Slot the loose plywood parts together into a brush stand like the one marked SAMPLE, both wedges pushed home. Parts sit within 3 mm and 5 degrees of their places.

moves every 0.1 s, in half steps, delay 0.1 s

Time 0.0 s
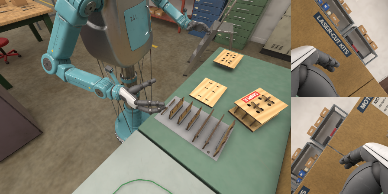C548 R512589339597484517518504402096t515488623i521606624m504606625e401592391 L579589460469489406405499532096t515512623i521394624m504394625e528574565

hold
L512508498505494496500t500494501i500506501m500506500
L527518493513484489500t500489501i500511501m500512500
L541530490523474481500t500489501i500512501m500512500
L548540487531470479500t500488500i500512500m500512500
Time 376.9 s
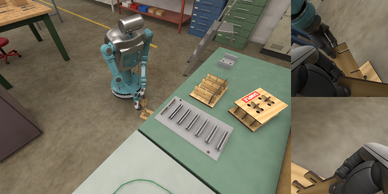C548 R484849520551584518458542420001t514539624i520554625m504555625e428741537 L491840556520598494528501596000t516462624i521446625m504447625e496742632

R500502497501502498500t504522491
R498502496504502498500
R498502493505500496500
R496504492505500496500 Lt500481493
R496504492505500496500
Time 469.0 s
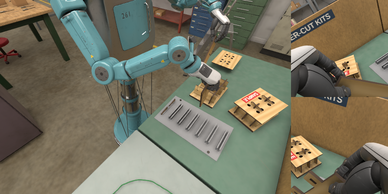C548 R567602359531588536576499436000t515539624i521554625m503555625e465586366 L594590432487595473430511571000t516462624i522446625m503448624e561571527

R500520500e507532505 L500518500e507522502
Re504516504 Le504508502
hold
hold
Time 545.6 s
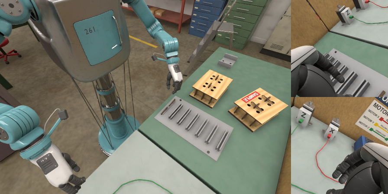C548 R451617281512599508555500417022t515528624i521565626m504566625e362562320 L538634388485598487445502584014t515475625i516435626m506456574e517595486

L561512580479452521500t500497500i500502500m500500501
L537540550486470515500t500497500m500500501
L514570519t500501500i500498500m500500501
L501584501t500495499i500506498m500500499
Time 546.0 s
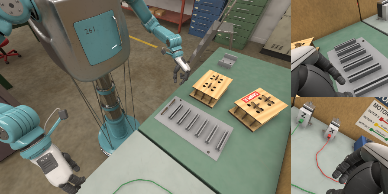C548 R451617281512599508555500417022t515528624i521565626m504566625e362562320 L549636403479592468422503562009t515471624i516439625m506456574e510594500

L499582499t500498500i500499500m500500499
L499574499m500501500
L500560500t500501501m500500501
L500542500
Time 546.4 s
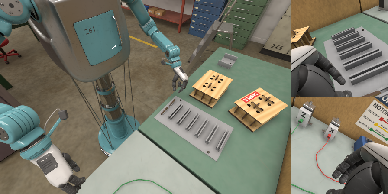C548 R451617281512599508555500417022t515528624i521565626m504566625e362562320 L549655403478592467421502561007t515469624i516438625m506456574e507597497

L500526500
L500512500i499500500
hold
hold
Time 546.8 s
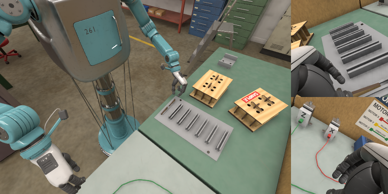C548 R451617281512599508555500417022t515528624i521565626m504566625e362562320 L549661403478592467421502561008t515470624i516437625m506456575e506598495

L496512496
L492524491
L492532488
L492536485
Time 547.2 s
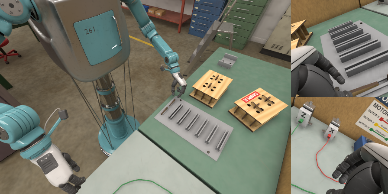C548 R451617281512599508555500417022t515528624i521565626m504566625e362562320 L548664403478592467421502561008t515470625i515437625m506456575e506599493

L492534488
L492526491
L496512496
hold
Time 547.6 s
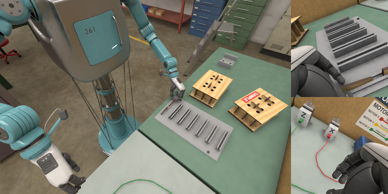C548 R451617281512599508555500417022t515528624i521565626m504566625e362562320 L547670400478592467421502561008t515470625i515437625m506456575e505600489

hold
Lt500494500i501505500
hold
Li501505500
Lt500495500i500505500
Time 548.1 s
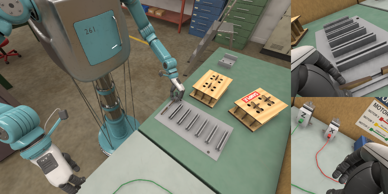C548 R451617281512599508555500417022t515528624i521565626m504566625e362562320 L547671400478592467421503561003t515466625i516440625m506456575e504601489

Lt500495500i500505500
Lt500494500i501505500
L500502500t500498499i501503500
Lt500494498i501505498m500500498
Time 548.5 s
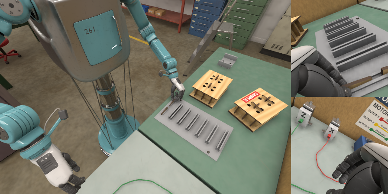C548 R451617281512599508555500417022t515528624i521565626m504566625e362562320 L547671400478592467421503561000t516463625i516444626m506456575e504601489

Lt500492497i501508497m500500497
Lm500500497
Lt500491497i501508497m500500497
Lm500500497
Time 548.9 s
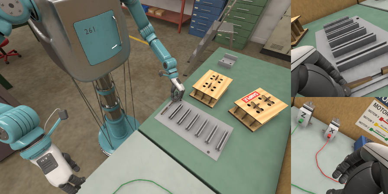C548 R451617281512599508555500417022t515528624i521565626m504566625e362562320 L547671400478592467421503561000t516462625i516445626m506456572e504601489

Lm500500497
hold
Lm500500497
L500486500
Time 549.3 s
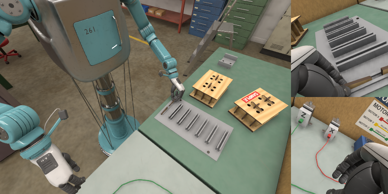C548 R451617281512599508555500417022t515528624i521565626m504566625e362562320 L547671400478592467421503561000t516461624i516445626m506456569e504601489

L500458500
L501422499500500500500t500495499i501507498m500500497
L500394500t500496499i501505499m500500499
L501378499m500500501
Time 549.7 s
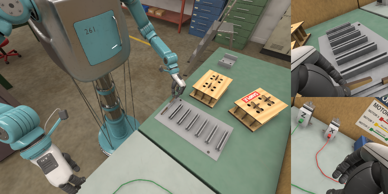C548 R451617281512599508555500417022t515528624i521565626m504566625e362562320 L547662400478592468421502561000t515461624i516445626m506456566e504600492

L503376500i501506498
L526400511503490503500t501494498
L562440530504476504500t501493498i501507497
L591476545507464505500t501492498i501508498m500500499
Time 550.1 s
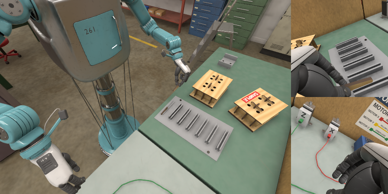C548 R450617281512599508555500417022t515528624i521565626m504566625e362562320 L551636402479592468417501556000t515462625i516445626m506456567e508596497

L606494553508456503500t501495498i501505498
L610498557507452502500m501500500
L608500561507450499500m500500501
L604500568509446498500t501494498i501506498
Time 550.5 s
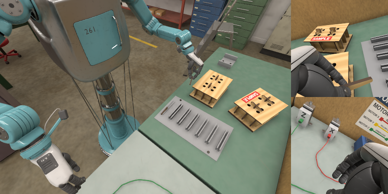C548 R451617281512599508555500417022t515528624i521565626m504566625e362562320 L573635413487593467404497527000t516462624i517445625m507456566e512595495

L599500575509440495500t501493498i501507498
L595500579509438492500t501492498i501508498m500500499e511502477
L593500580508436491500m500500498
L585512574506442492500m500500497
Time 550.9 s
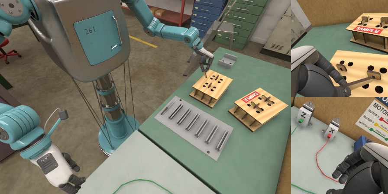C548 R451617281512599508555500417022t515528624i521565626m504566625e362562320 L594635429504595470401499485000t516462624i517445626m506456567e514595491

L572532559505452493500i501508497m500499498
L549550540505466493500
L523560517
L504554502
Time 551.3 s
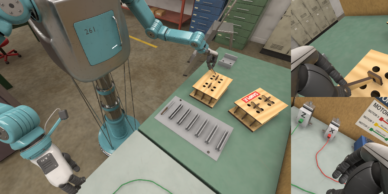C548 R451617281512599508555500417022t515528624i521565626m504566625e362562320 L608642441516596476411504455000t516462625i516446626m506455564e517595483

L499538499
L497522500t501493498i501507498
Lt501495499i501505499m500501501
Lm500501502
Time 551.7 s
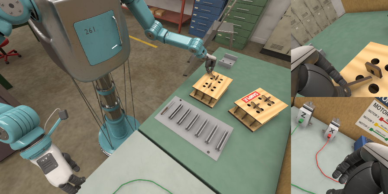C548 R451617281512599508555500417022t515528624i521565626m504566625e362562320 L608649441517596476411505455000t516462625i516445626m506455564e516596481

Lm500501503
hold
L501500499
L504500496499498499500
L507500493497498497500
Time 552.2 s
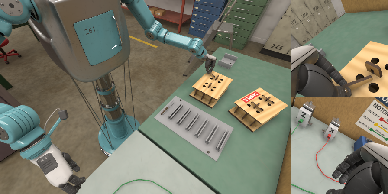C548 R451617281512599508555500417022t515528624i521565626m504566625e362562320 L608649441517596476411505455000t516462625i517445626m506456567e516596481

L507500493497498497500
L509500495
L507500499
L507500502
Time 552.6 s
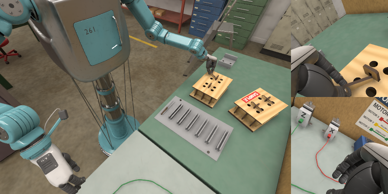C548 R451617281512599508555500417022t515528624i521565626m504566625e362562320 L610649440519595475411506454000t516462625i517445626m506456567e516596479

L508498503
L504498502500496500500
L499500499500486500500
L493502495500480500500
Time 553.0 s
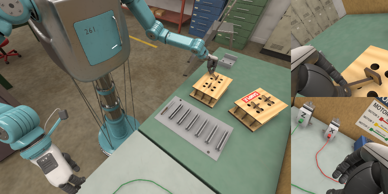C548 R451617281512599508555500417022t515528624i521565626m504566625e362562320 L611649440519595475412506453000t516462625i517445626m506456567e517596478

L491500492500478500500
L491500492500478500500
L491500492500478500500
L489500494500478500500
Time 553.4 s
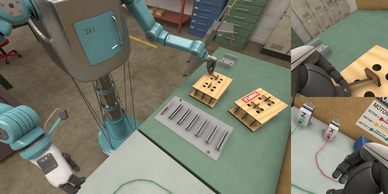C548 R451617281512599508555500417022t515528624i521565626m504566625e362562320 L609649439523595478420505440000t516462625i517445626m506456567e516597473

L491500492500478500500
L493500493501480499500
L498500491501486499500
L499500490500490500500
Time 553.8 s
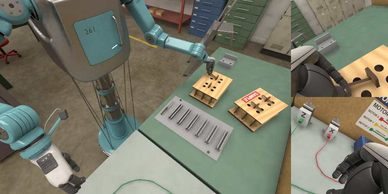C548 R451617281512599508555500417022t515528624i521565626m504566625e362562320 L608649438526595482430506428000t516462625i517445626m506456567e515597467

L499500490501490501500
L500500492501492501500
L505500490500494500500
L506502492
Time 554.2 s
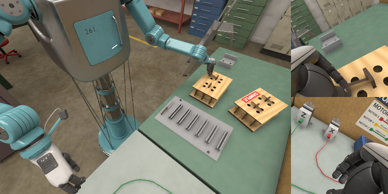C548 R451617281512599508555500417022t515528624i521565626m504566625e362562320 L608649436527595484436506424000t516462625i517445626m506456567e517596463

L508500491
L506500492
L506500492
L505500493
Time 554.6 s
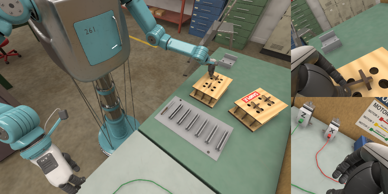C548 R451617281512599508555500417022t515528624i521565626m504566625e362562320 L609649434527595485437506423000t516462625i517445626m506456567e518595461

hold
hold
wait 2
L501500501
hold
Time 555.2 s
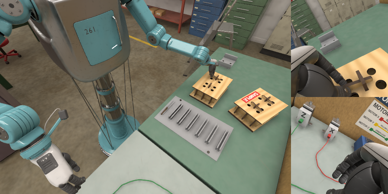C548 R451617281512599508555500417022t515528624i521565626m504566625e362562320 L610649433527595485437506423000t516462625i517445626m506456567e519594460

L501500501
hold
hold
L503502497497500497500
L506504495498500494500
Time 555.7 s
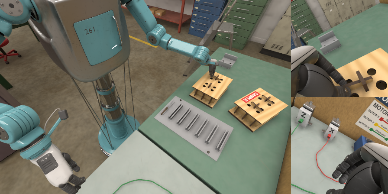C548 R451617281512599508555500417022t515528624i521565626m504566625e362562320 L610649433527595485437506423000t516462625i517445626m506456567e519594460

L509504492498500494500
L509502489
L508502491499498499500
L507500493
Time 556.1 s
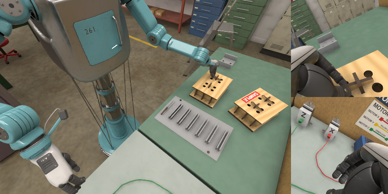C548 R451617281512599508555500417022t515528624i521565626m504566625e362562320 L612650432530594483437506423000t516462625i517445626m506456567e519594459

hold
L501500499
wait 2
L501502499
L503502497
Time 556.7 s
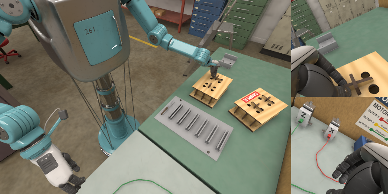C548 R451617281512599508555500417022t515528624i521565626m504566625e362562320 L612650431531594483438506422000t516462625i517445626m506456567e520593457

hold
Lt501496499i500504499
L500500500t500499500i500501500
Lt500501500i500499500
Lt500501500i500499500
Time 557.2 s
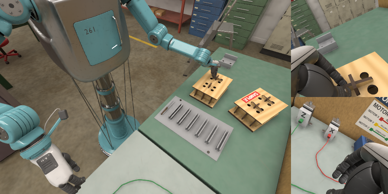C548 R451617281512599508555500417022t515528624i521565626m504566625e362562320 L613650430531594483438506422000t516463625i516445627m506456567e521592457

Lt500502500i500498500
Lt500503500i500497500
Lt500505499i499494499m500500501
Lt500506499i499493499m500501503
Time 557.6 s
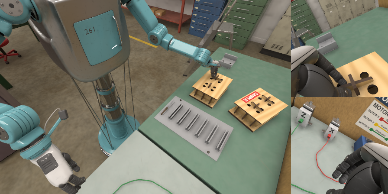C548 R451617281512599508555500417022t515528624i521565626m504566625e362562320 L613650431531594483438506422001t515465625i516442626m506456567e521592457

Lt500504499m500500505
Lt500502500m500500505
Li500499500m500500502
Lm500500502
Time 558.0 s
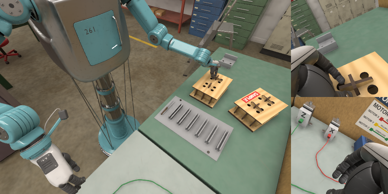C548 R451617281512599508555500417022t515528624i521565626m504566625e362562320 L613650431531594483438506422008t515470624i516436625m507457572e521592457

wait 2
L496488504
L491470505500502500500e492510524
L487440504499504499500
L478422496499508499500
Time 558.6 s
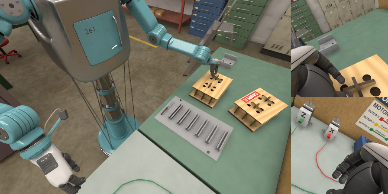C548 R451617281512599508555500417022t515528624i521565626m504566625e362562320 L612647431531594483437507422009t515470624i516436625m507457574e520594459

L443440478496524496500
L409472458494544490500
L393494440492558488500e426540577
L395500427492564488500e440524574
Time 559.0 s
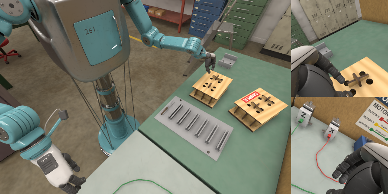C548 R451617281512599508555500417022t515528624i521565626m504566625e362562320 L598635425531591473422508438009t515470624i516436625m507457574e510600469

L401502416495568488500e461510564
L404502414498572491500
L401502419502572496500
L394502426503572497500
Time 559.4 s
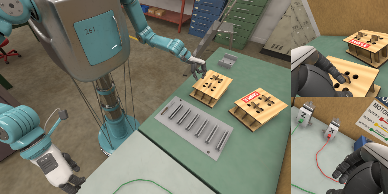C548 R451617281512599508555500417022t515528624i521565626m504566625e362562320 L580634409522588459404513476009t515470624i516436625m507457574e501603482

L386500435506572500500e520480544
L381500442508570506500e536476537
L381500448511570512500
L385506452509566513500
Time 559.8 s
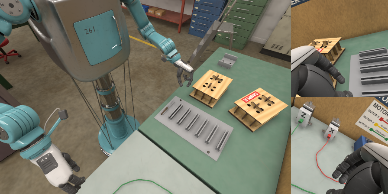C548 R451617281512599508555500417022t515528624i521565626m504566625e362562320 L555634395501590457404513526009t515470624i516436625m507457574e504600491

L413528465508550512500
L446554478505532509500
L476576492
L493586498
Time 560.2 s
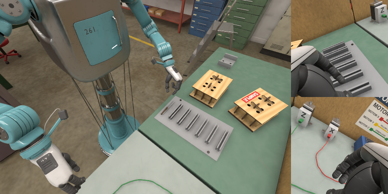C548 R451617281512599508555500417022t515528624i521565626m504566625e362562320 L535642388479592467420503560009t515470624i516436625m507457574e510598490

L499584501
L500572500
L500552500
L500530500
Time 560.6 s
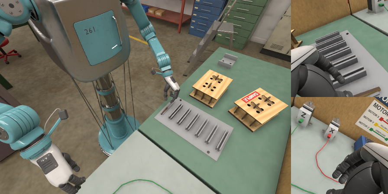C548 R451617281512599508555500417022t515528624i521565626m504566625e362562320 L535659388478592467421503561009t515470624i516436625m507457574e506600488

L500514500
hold
hold
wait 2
L499510496
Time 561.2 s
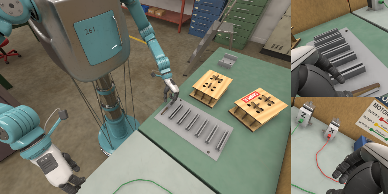C548 R451617281512599508555500417022t515528624i521565626m504566625e362562320 L535661388478592467421503561009t515470624i516436625m507457574e505601486

L495522491
L494532487
L492536485
L492532488
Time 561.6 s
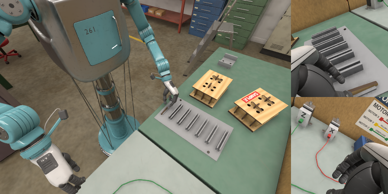C548 R451617281512599508555500417022t515528624i521565626m504566625e362562320 L534665386478592467421503561009t515470624i516436625m507457574e504602484

L493526493
L496514496
hold
hold
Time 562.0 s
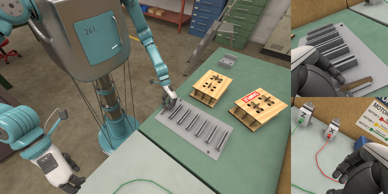C548 R451617281512599508555500417022t515528624i521565626m504566625e362562320 L533671384478592467421503561009t515470624i516436625m507457574e502603480

Lt500497500i500503500
Lt500495500i500505500
Lt500495500i500505500
Lt499495500i500505500
